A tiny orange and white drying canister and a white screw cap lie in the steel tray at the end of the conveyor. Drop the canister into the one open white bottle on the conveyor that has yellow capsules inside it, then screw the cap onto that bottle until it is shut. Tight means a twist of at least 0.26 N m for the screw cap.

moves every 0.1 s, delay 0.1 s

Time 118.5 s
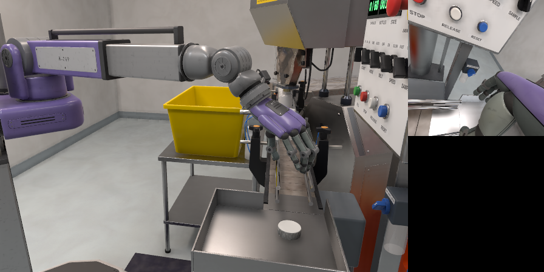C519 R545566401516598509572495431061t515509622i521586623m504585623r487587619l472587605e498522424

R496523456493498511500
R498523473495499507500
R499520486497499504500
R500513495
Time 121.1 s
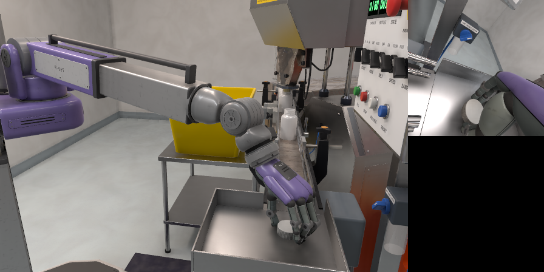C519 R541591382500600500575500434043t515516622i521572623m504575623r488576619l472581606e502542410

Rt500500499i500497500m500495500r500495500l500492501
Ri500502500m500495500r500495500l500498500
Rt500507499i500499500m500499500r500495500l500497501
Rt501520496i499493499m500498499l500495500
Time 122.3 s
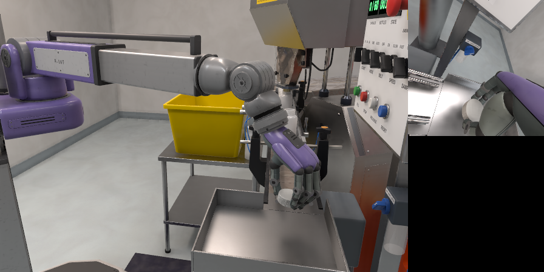C519 R542575389488599509582515444035t515521622i521570623m503571623r488565619l472567607e507524409

R518474556508478508500
R521482559506479506500
R522487560504480504500
R522492562503480502500
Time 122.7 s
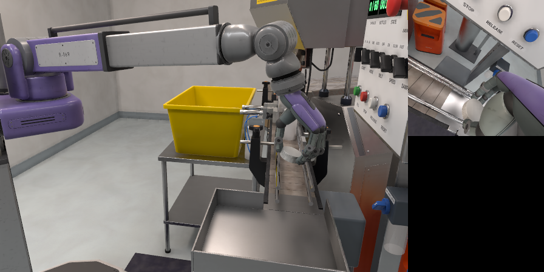C519 R547562411472595514591530473035t515521622i522571623m504571623r488565619l472567607e518512418

R521495563502480501500
R520496563502480500500
R520496565503479500500
R519496563503479499500
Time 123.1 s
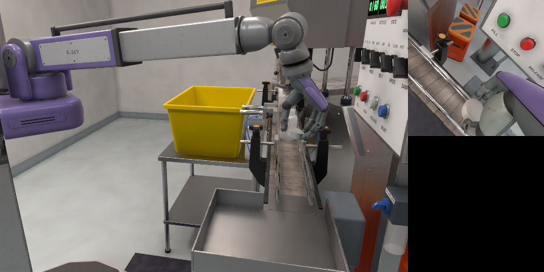C519 R555559436467594507595533500035t515521622i522571623m504571623r488565619l472567607e527508436

R519495563502479498500
R519495563502479496500
R519494564502479494500
R520494563502480492500
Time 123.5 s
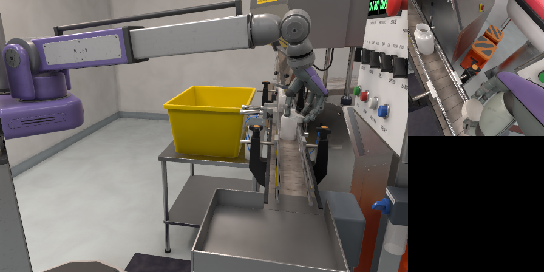C519 R562556461469595500591530529035t515521622i522571623m504571623r488565619l472567607e534506455

R520494562502479490500
R520495561503478489500
R519497561503477489500
R518500561504474490500t502528491i498482496m501488496
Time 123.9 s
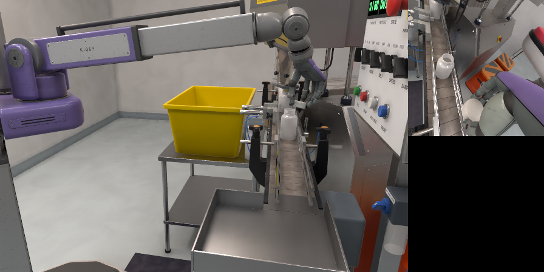C519 R570553487482598495581518556035t515521622i522571623m504571623r488565619l472567607e539505473

R515504562505470491500
R512508557506471494500
R510512551505475495500
R508513539504482497500
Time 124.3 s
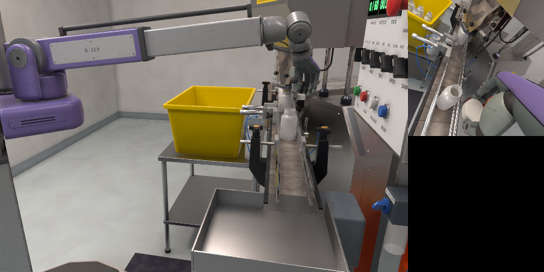C519 R576553512497600496554505584035t515521622i521571623m504571623r488565619l472567607e546507489

R505512527503490498500
R504509515502495500500
hold
hold
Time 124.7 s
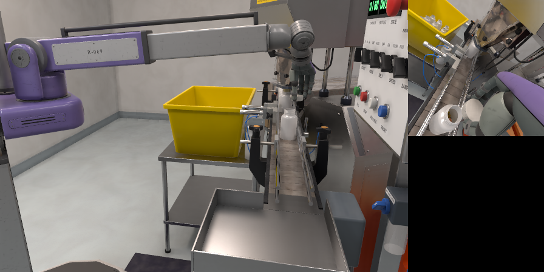C519 R578557525500600500539500592035t515521622i521571623m504571623r488565619l472567607e551512497

R501503499
hold
hold
hold
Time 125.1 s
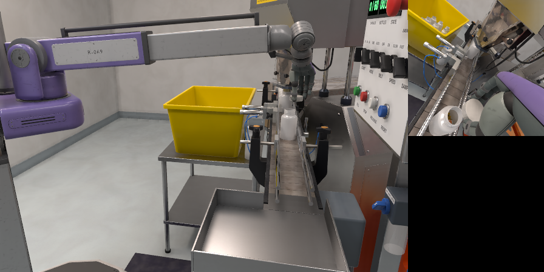C519 R579557525500600500538500592035t515521622i521571623m504571623r488565619l472567607e551512497

hold
hold
Rt501528491
hold
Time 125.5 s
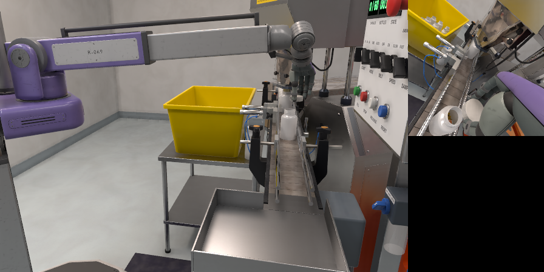C519 R579557525500600500538500592035t515521622i521571623m504571623r488565619l472567607e551512497

hold
hold
hold
hold
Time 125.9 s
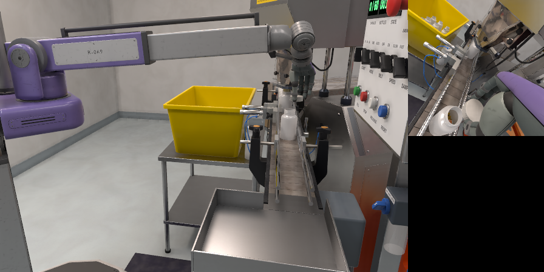C519 R579557525500600500538500592035t514521622i521570623m504571623r488565619l472567607e551512497

hold
hold
hold
hold
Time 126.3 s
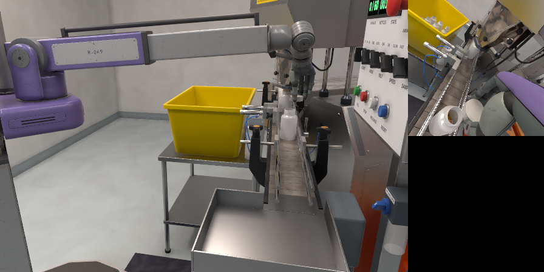C519 R579557525500600500538500592035t514521622i521570623m504571623r488565619l472567607e551512497

hold
R500503499
R498505499
R497506499
R497506499
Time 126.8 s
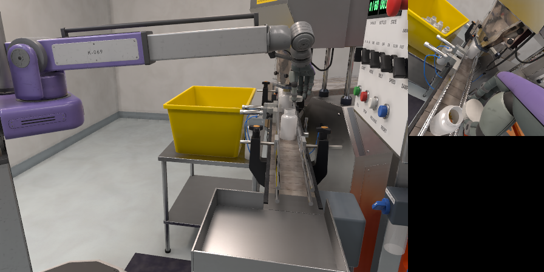C519 R578558525500600500538500592035t514521622i521570623m504571623r488565619l472567607e550512496

R497506499
R497506499
R497506500
R498506500
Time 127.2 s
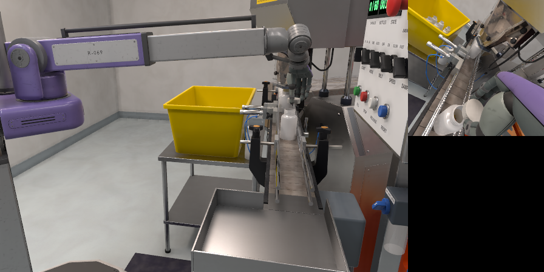C519 R576559524500600500538500592035t514521622i521570623m504571623r488565619l472567607e548514496

R498506500
R498506499
R498507499
R499507499
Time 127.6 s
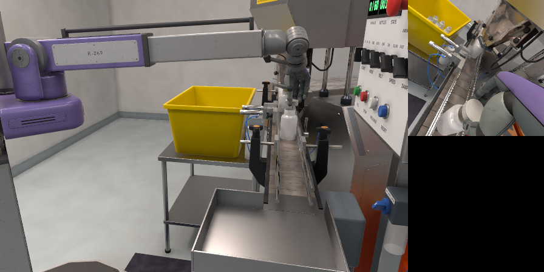C519 R574561524500600500538500592035t514521622i521570623m504571623r488565619l472567607e547515496

R500508500
R501508500
R501508500
R501508500
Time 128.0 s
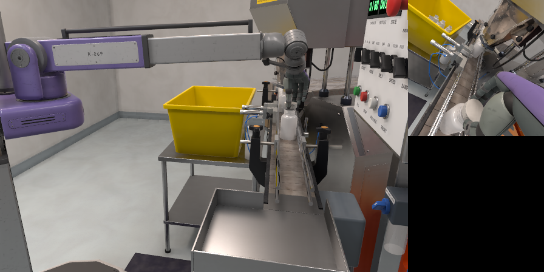C519 R574563524500600500538500592035t514521622i521570623m504571623r488565619l472567607e546517496

R502508500
R502508500
R502508499
R501508499
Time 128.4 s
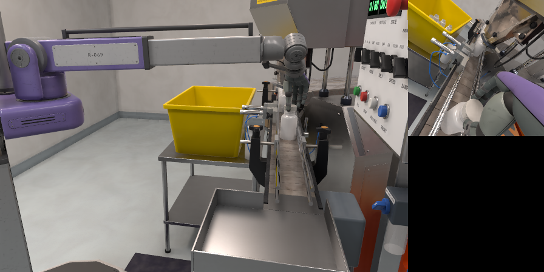C519 R574566524500600500538500592035t514521622i521570623m504571623r488565619l472567607e546519496

R501508500
R502507500
R502502500
hold
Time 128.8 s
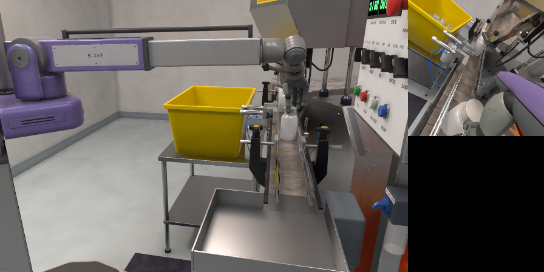C519 R574567524500600500538500592035t514521622i521570623m504571623r488565619l472567607e546521496

hold
hold
Rt504528492m501487496
hold
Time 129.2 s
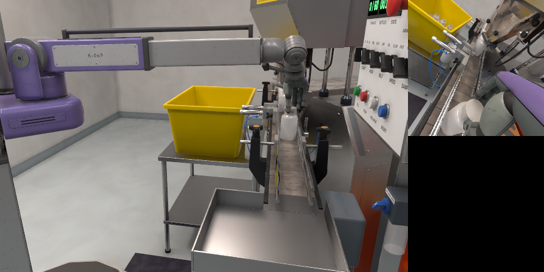C519 R574567524500600500538500592035t514521622i521570623m504571623r488565619l472567607e546521496

hold
hold
hold
hold
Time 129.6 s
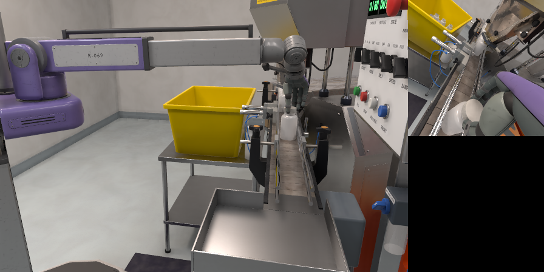C519 R574567524500600500538500592035t515520622i521570623m504571623r488565619l472567607e546521496

hold
hold
hold
Rt502529490m500488496
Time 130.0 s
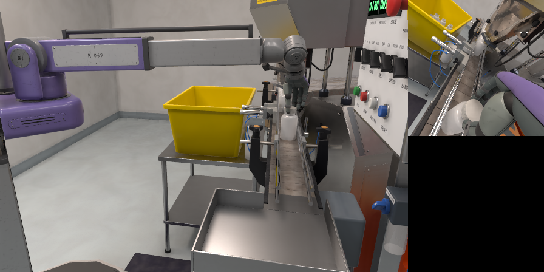C519 R574567524500600500538500592035t515520622i521570623m504571623r488565619l472567607e546521496

hold
hold
hold
hold
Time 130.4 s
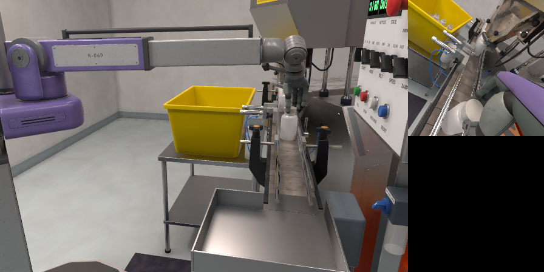C519 R574567524500600500538500592035t515521622i521570623m503571623r488565619l472567607e546521496

hold
hold
R502507500t501528491
R502511499500504500500t502535487i499478494m502486495
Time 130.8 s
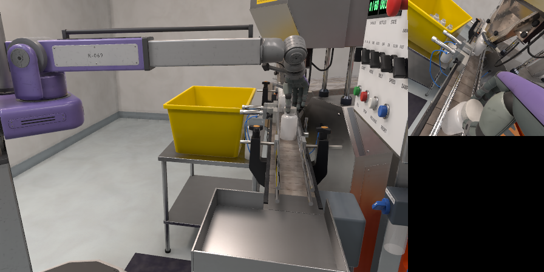C519 R574567524500600500538500592035t515521622i521570623m503571623r488565619l472567607e546521496

R502512499500520500500t503537485i499477493
R503511500500537500500m501485495
R503511500499546500500t505539483i499478494m500488496
R503511499499549500500
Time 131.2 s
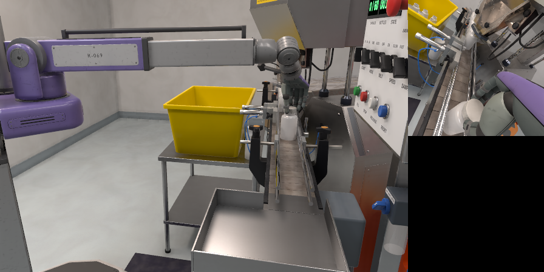C519 R574568524500600500561500580035t514521622i521569623m504571622r488565619l472567607e540521499

R503511499500550500500
R503511499500549500500
R503511499500549500500
R503511499499549501500
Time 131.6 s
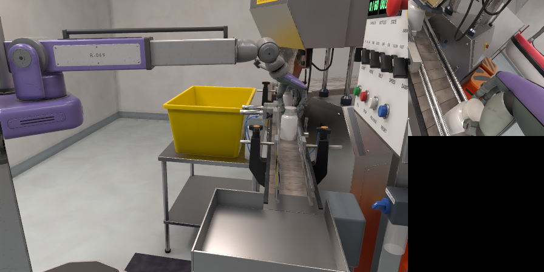C519 R574568524500600501597500524034t515522621i521570623m503571622r488565619l472567607e528521511

R503511498499549501500
R503510498499550501500
R502511498499550500500
R502511498499550500500
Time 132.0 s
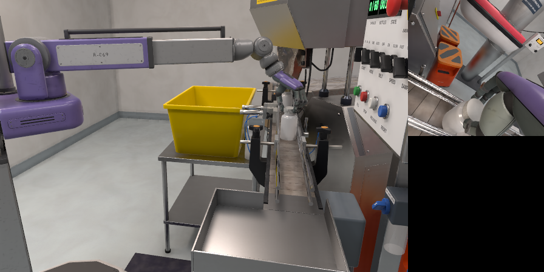C519 R575568524500600501590500457034t515522621i521571623m503571622r488565619l472567607e528521526

R501510497500550501500
R501510497500547501500
R501510498499531501500
hold
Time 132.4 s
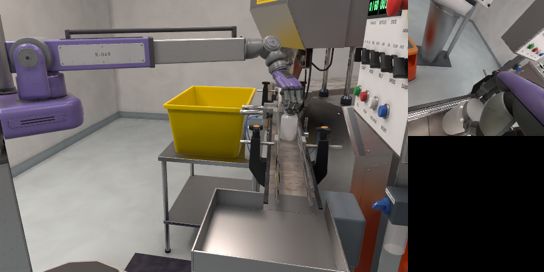C519 R575568523501600500543500410034t515522621i521571623m503571622r488565619l472567607e539521539

hold
hold
hold
hold
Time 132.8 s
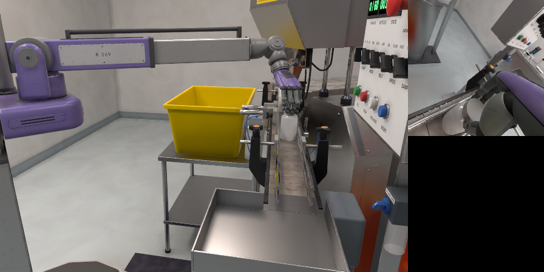C519 R575568523501600499533499406034t514522621i521571623m503572622r488565619l472567607e542522541

hold
hold
hold
hold
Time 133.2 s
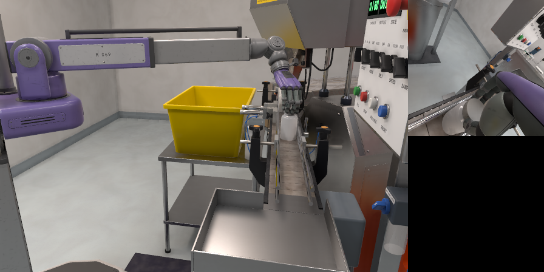C519 R575568523501600499533499406034t514522621i521571623m503572622r488565619l472567607e542522541

hold
hold
hold
Rt505536485i500478494
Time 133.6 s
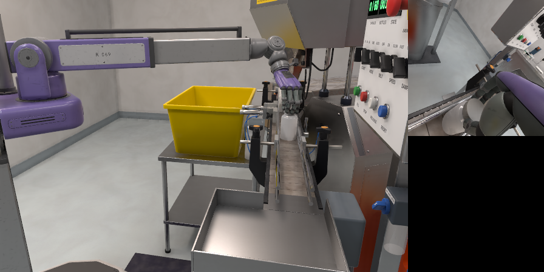C519 R575568523501600499533499406034t514522621i521571623m503572622r488565619l472567607e542522541

R501506499t502518495i500489498m501494499
R502502499t499500500i499500500m500501500
R503502499t500499500i499501500r500501500l500501500
Rm500501500
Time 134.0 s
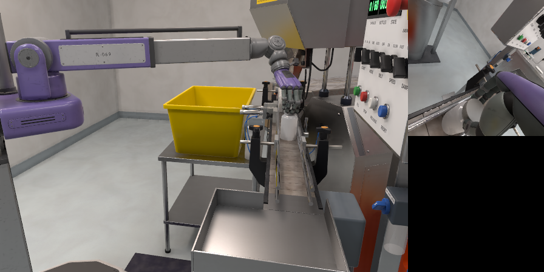C519 R575568523500600499533499406038t514520622i521572623m503573623r488565619l472567607e542521541

Rt500501500i500501500m500501500r500502500l500502500
R501502499t501500500i500502500m500502500r500502500l500503500
R501501499t501496500i500506500m500505500r500506500l500504500
R501500499501497501500t501493500i500508500m501508500r500511500l500510499
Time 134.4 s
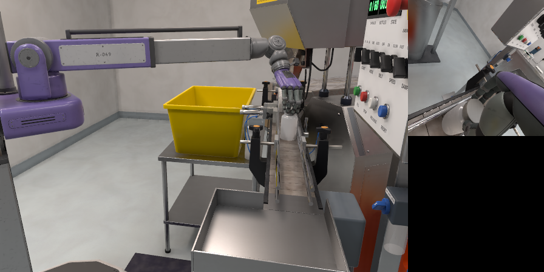C519 R575568523500600499533499406041t514519622i521574623m503575623r488567619l472569607e542521541

R502500499501481501500r500512500l501510499
R502501500500464500500t500498500m501503500r500510500l500510499
R501502501500453500500
R501502502500451500500
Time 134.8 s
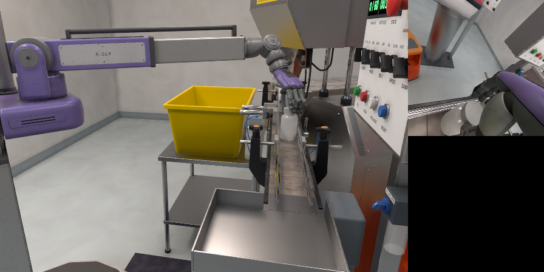C519 R576567523500600500562500422053t515513622i521581623m504582623r488580619l473581606e537520537

R501502501500451499500l500501500
R501502501501451499500
R501502501501451500500
R501502501501451500500
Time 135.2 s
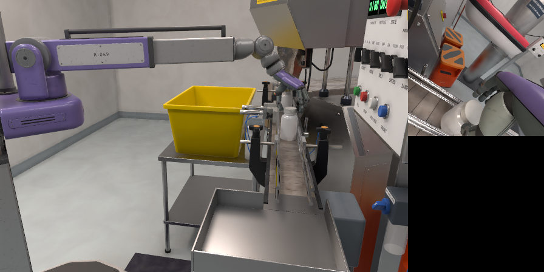C519 R575567524499600500598500479053t515514622i521581623m504582623r488582619l472583606e527520523

R500502501501451499500
R500502500501451499500
R500502500501451500500
R501502500501451501500
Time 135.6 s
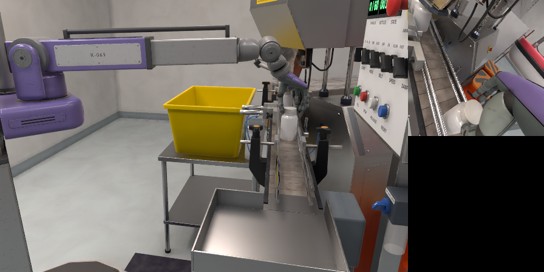C519 R575567524500600499585500553053t515514622i521581623m504582623r488582619l472583606e532520504

R501502500501451501500
R501502500501454500500
R501502500501469500500
hold
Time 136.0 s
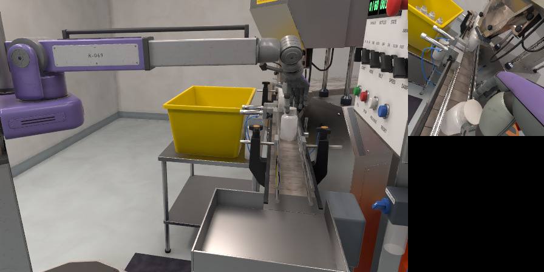C519 R575567524501600500543500590053t515514622i521581623m504582623r488582619l472583606e543521497

hold
R501502500
hold
hold
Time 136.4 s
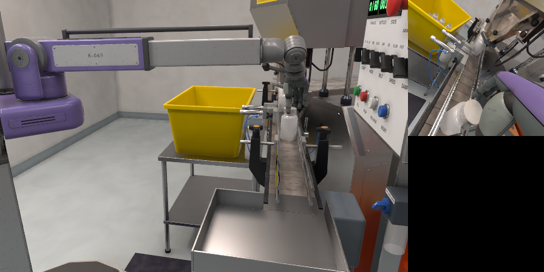C519 R574567524501600500539500592053t515514622i521581623m504582623r488582619l472583606e546521496

hold
hold
hold
hold
hold
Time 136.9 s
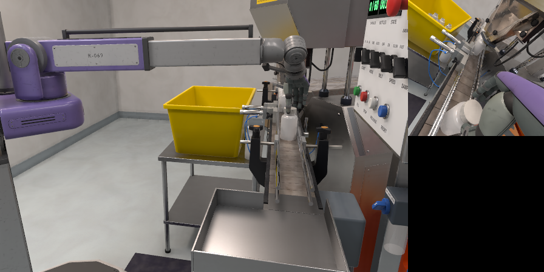C519 R574567524500600500539500592053t515514622i521581623m504582623r488582619l472583606e546521496

hold
hold
hold
Rt500501500m500498500r500498500l500498501
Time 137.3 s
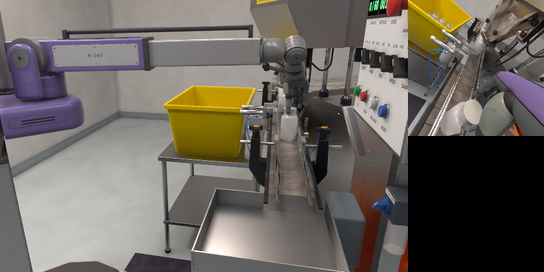C519 R574567524500600500539500592053t515514622i521581623m504582623r488582619l472583606e546521496

Rt500504500i500497500m500495500r500495500l500495501
hold
Rt500504500i500497500m500495500r500495500l500496501
Ri500497500m500495500r500495500l500496501
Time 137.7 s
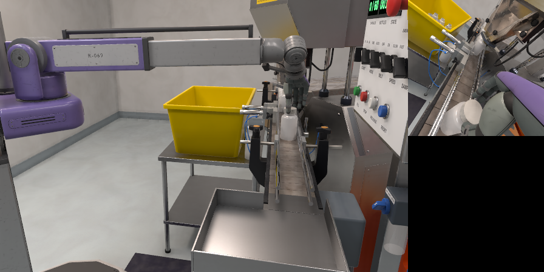C519 R574567524500600500539500592047t515516622i521579623m504578623r488578619l472579607e546521496

Ri500496500m500495500r500495500l500495501
Rt500502500i500494500m500495500r500495500l500495500
Rt500499500i500493500m500495500r500495500l500495500
Ri500493500m500501500r500495500l500496500
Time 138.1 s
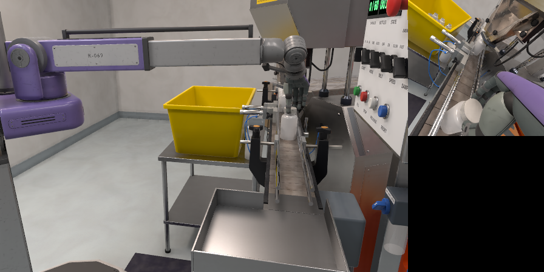C519 R574567524500600500539500592040t515518622i521574623m504572623r488572619l472573608e546521496

Ri500493500m500501500r500495500l500494500
Rt501513498i500494499m500497499r500496500l500496500
Rt502528493i500488497m500491498
R502504500t502526493m500493498
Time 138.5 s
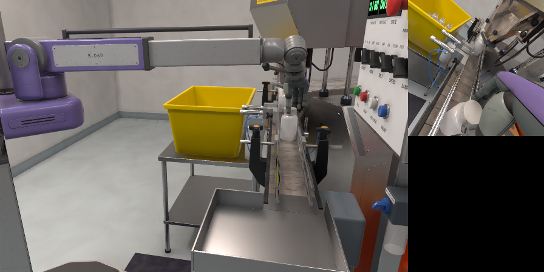C519 R574567524500600500539500592039t515517622i521569623m504572623r488566619l472567608e546521496

R501508500t502521494
R502512500500505500500t502524493i499484497m501491498
R502512500500522501500t503528491i499482496m501490497
R503511501500539501500t504533489i499481495m501490497
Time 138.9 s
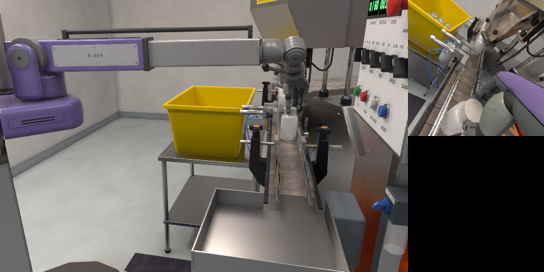C519 R574568524501600500541499591035t515520621i522570623m504570623r488565619l472566608e545521496

R503510500500547500500t505537486i498479494m501489496
R503510500500549500500t505539484i498478493
R503510500499549500500m500488496
R504510499499550500500
